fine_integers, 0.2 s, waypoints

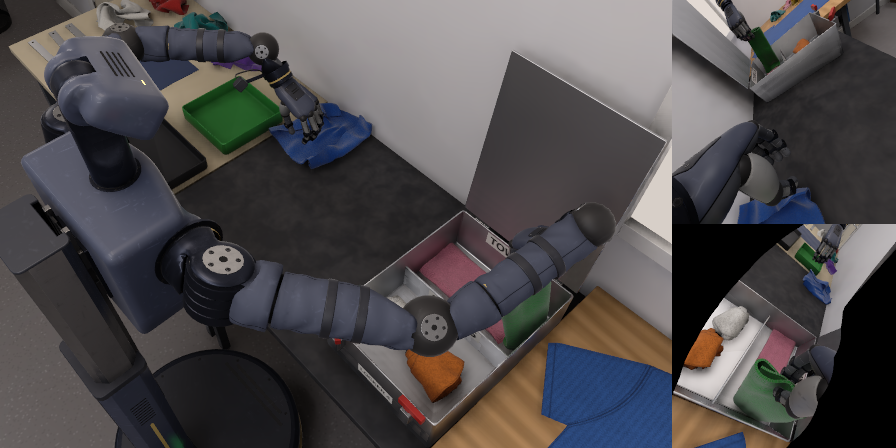R 559 -495 1039, -3 -21 -98, 10 97 -22, 2, tips 19 43 122, 20 62 125, 4 59 124, -13 55 121, -28 58 109. L 540 154 973, 0 0 -100, -15 99 0, 30, tips 15 -24 124, 21 -69 125, 4 -70 125, -12 -70 121, -28 -72 109. Base. Camera -147 -738 2062, 41 45 -79, 73 -68 -1
55921,-49535,103908,-1657,-31042,3397,236,1877,4313,12234,2012,6204,12502,405,5892,12423,-1255,5545,12118,-2798,5755,10933,53956,15444,97286,-2378,31298,22,3009,1485,-2447,12422,2087,-6940,12544,447,-6973,12503,-1235,-6999,12147,-2783,-7197,10937,0,0,0

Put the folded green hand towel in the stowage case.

56306,-46924,102900,-1785,-30930,3930,0,1883,6588,11096,2024,4582,11884,456,5236,12131,-1256,5538,12120,-2797,5750,10935,53942,15473,97285,-2377,31296,14,3004,1504,-2474,12421,2085,-6960,12543,444,-6952,12533,-1237,-6993,12150,-2774,-7227,10935,-11,0,0
